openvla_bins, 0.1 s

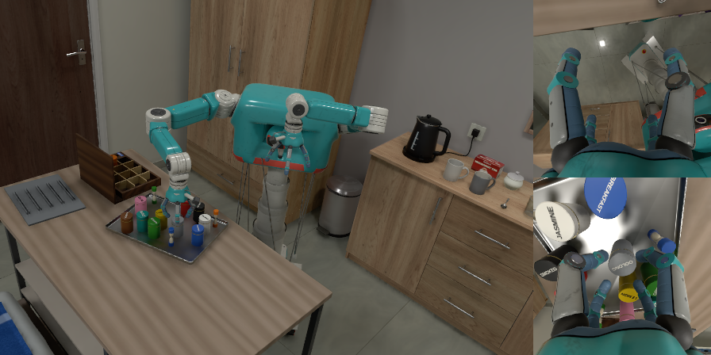R -318 134 1610, -11 85 51, -99 -3 -17, 53, tips 0 -33 123, 33 0 124, 0 33 123, -33 0 123. L 75 -56 1593, -12 85 52, -99 -15 3, 126, tips 0 73 123, 73 0 123, 0 -73 123, -73 0 123. Base. Camera 1071, 12 -85 -51

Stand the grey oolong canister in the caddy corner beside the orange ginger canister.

127 134 132 128 128 128 96 128 132 128 125 128 128 128 125 128 131 128 128 128 128 128 128 128 128 255 128 128 128 128 128 128 128 128 128 128 128 128 128 128 128
